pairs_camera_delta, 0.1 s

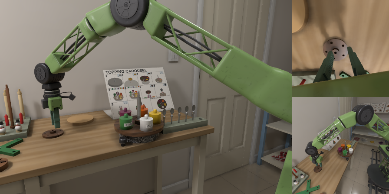R -406 132 883, 1 97 23, 61 18 -77, 40. Base. Camera 376, 0 -97 -23

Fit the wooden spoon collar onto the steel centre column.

position x=-21 y=+5 z=+9 rotation rx=+0.2 ry=-0.1 rz=+0.4 | base forward=+0 left=+0 turn_left=+0.0
